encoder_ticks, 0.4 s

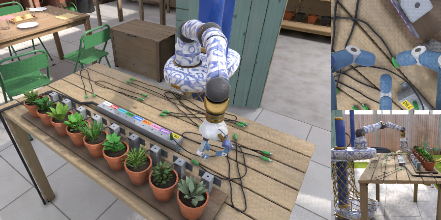R joints -50 69 -29 41 28 70 98, 566 428 107, 6 5 -100, 38 -92 -2, 32, tips 0 -24 133, 21 12 133, -21 12 133. Torso joints 560. Base. Camera 1142 674 736, -64 -50 -58, -60 80 -1
1483,2831,1724,2514,2369,2848,3165,32,0,-24,133,21,12,133,-21,12,133,560,0,0,2048

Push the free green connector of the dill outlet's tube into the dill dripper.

1491,2861,1733,2491,2373,2828,3154,33,0,-24,133,21,13,133,-20,12,133,560,0,0,2048
